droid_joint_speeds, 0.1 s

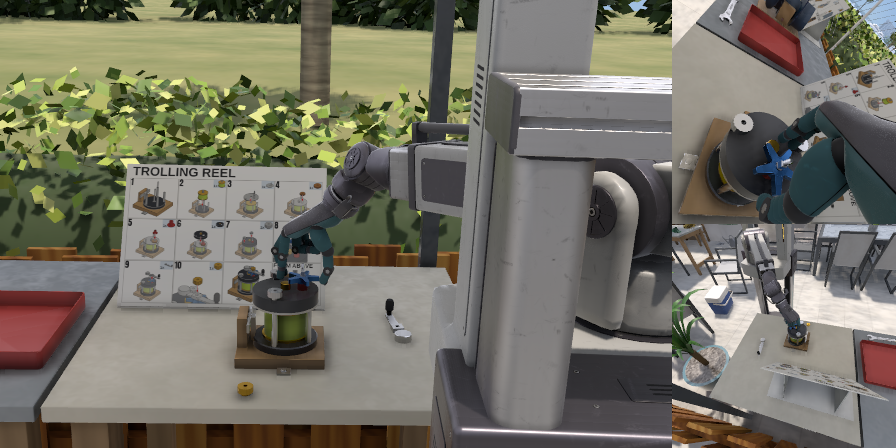R joints -35 83 39 26 -54 -47, 495 403 150, 1 -1 -100, 32 95 0, 64, tips 15 8 122, 24 87 123, 7 87 123, -8 31 78, -18 32 70. Torso joints 697. Base. Camera -757 324 621, 96 2 -29, 3 -100 3

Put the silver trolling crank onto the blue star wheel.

[-0.01, 0.17, -0.010, -0.06, -0.15, 0.10, 0.31, 0.000, 0.000, 0.000, 0.000, 0.000, 0.000, 0.000, 0.000, 0.000, 0.000, 0.000, 0.000, 0.000, 0.000, 0.000, 0.001, 0.000, 0.000, 0.00]
